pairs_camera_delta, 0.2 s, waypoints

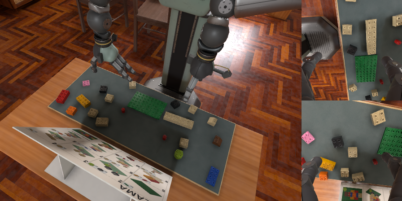R -174 -119 759, -5 59 80, 97 21 -10, 111, tips 0 -66 146, 23 99 133, 0 63 147, -23 99 133. L 167 -50 693, -5 60 80, -56 65 -52, 111, tips 0 66 145, 23 -102 130, 0 -63 147, -23 -102 130. Base. Camera 688, 5 -59 -80

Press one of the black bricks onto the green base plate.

R: position x=-27 y=+21 z=+35 rotation rx=-0.1 ry=-2.9 rz=-3.8 grip=-7 thumb thumb_x=+0 thumb_y=+5 thumb_z=-1 index index_x=+0 index_y=+4 index_z=-4 middle middle_x=+0 middle_y=-4 middle_z=-1 ring ring_x=+0 ring_y=+4 ring_z=-4 | L: position x=-7 y=+5 z=+13 rotation rx=+0.0 ry=+1.8 rz=+2.4 grip=-7 thumb thumb_x=+0 thumb_y=-5 thumb_z=+0 index index_x=+0 index_y=-1 index_z=-1 middle middle_x=+0 middle_y=+4 middle_z=+0 ring ring_x=+0 ring_y=-1 ring_z=-1 | base forward=+0 left=+0 turn_left=+0.0
